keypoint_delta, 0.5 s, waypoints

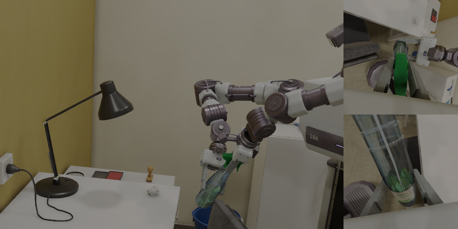R 190 697 1506, -11 73 -67, -96 -25 -11, 59. L 229 578 1447, -28 83 49, 19 -45 87, 32. Camera 1575, 2 28 96, 100 -7 0

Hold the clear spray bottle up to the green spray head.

R501499500494500500506502500 L499500500513509489489488512
